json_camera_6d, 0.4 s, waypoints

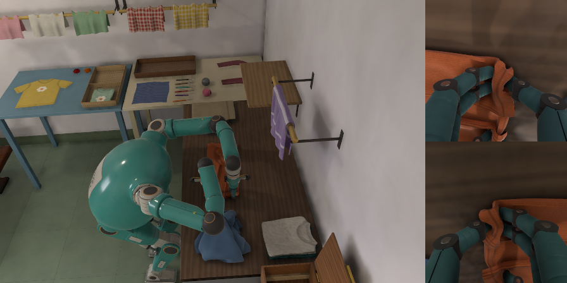R -20 262 1762, 5 66 75, -1 -75 67, 4, tips 0 -11 146, 12 10 147, -12 10 147. L 103 256 1761, 5 68 73, 2 73 -68, 10, tips 0 17 145, 12 -10 146, -12 -10 146. Base. Camera 2170, -5 -74 -67
{"right": {"position": [-0.020, 0.262, 1.762], "rotation": [-0.999, 0.036, 0.033, -0.005, -0.746, 0.666], "gripper": 0.004, "thumb": [0.000, -0.011, 0.146], "index": [0.012, 0.010, 0.147], "middle": [-0.012, 0.010, 0.147]}, "left": {"position": [0.103, 0.256, 1.761], "rotation": [0.999, -0.047, -0.024, 0.019, 0.734, -0.678], "gripper": 0.010, "thumb": [0.000, 0.017, 0.145], "index": [0.012, -0.010, 0.146], "middle": [-0.012, -0.010, 0.146]}, "base": [0.000, 0.000, 0.000]}

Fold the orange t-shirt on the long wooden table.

{"right": {"position": [-0.020, 0.262, 1.766], "rotation": [-0.999, 0.034, 0.030, -0.005, -0.744, 0.668], "gripper": 0.000, "thumb": [0.000, -0.009, 0.145], "index": [0.012, 0.004, 0.146], "middle": [-0.012, 0.002, 0.147]}, "left": {"position": [0.104, 0.256, 1.765], "rotation": [0.999, -0.045, -0.022, 0.019, 0.735, -0.678], "gripper": 0.000, "thumb": [0.000, 0.013, 0.145], "index": [0.012, -0.003, 0.147], "middle": [-0.012, -0.004, 0.146]}, "base": [0.000, 0.000, 0.000]}
